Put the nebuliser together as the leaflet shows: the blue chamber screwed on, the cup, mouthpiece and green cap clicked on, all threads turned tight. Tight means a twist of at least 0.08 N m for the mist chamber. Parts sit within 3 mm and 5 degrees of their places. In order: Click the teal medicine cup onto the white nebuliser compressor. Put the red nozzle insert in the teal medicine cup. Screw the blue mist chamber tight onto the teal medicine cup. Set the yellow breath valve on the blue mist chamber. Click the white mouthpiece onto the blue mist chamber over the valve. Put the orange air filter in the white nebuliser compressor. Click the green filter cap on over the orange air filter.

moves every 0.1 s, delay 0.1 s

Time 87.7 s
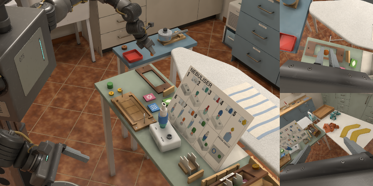C539 R463686385583556499498502400110e352640354 L518755644544586526552499414017e441669656

L515466458500501501500
L518479449e540491476
L519491444501501501500e545492471
L518498442501501500500e547495465
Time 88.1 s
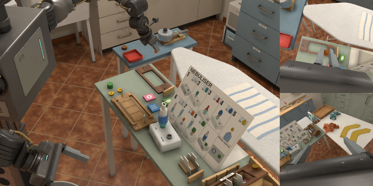C539 R463686385583556499497502400110e352640354 L524743626543586525551500414017e450665651

Re500501501 L516501442500501500500e544496463
L513501443e543491459
L512498442500501500500e542481453
L511499442500502500500e539479450
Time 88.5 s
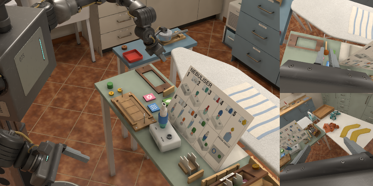C539 R463686385583556499497502400110e352640354 L530743603544586525550500413017e468662636

L509501442e534484449
L508500441e531483445
L506500442500501500500e527484443
L504499442
